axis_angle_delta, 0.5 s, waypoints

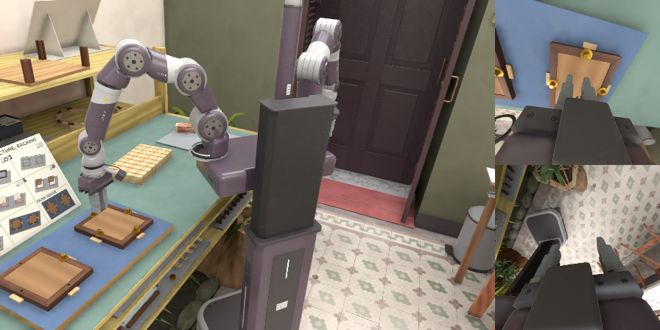R 223 -401 173, 1 -1 -100, -1 -100 1, 71. L 93 540 96, 0 0 -100, 65 -76 0, 19. Base. Camera -978 587 786, 79 -41 -46, -44 -90 6

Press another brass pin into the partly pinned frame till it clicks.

right position: 0.0 0.0 0.0; rotation: 0.95 0.31 0.01 0.2
left position: 15.8 -13.1 -0.1; rotation: -0.97 0.16 0.15 0.5
base: 0.0 0.0 0.0
